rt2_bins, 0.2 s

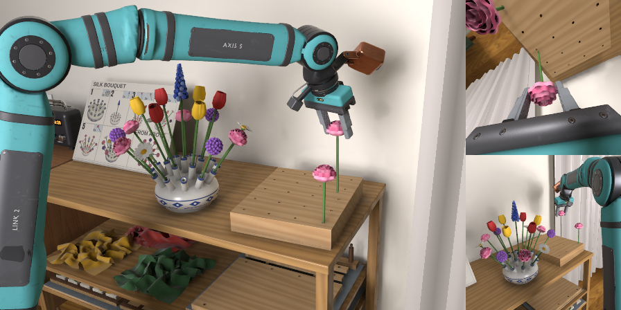R 661 498 230, 22 34 -91, -83 55 0, 49. Base. Camera 740 -611 570, -28 90 -34, 96 28 -6

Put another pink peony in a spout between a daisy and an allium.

0 107 147 148 120 135 128 164 128 128 128
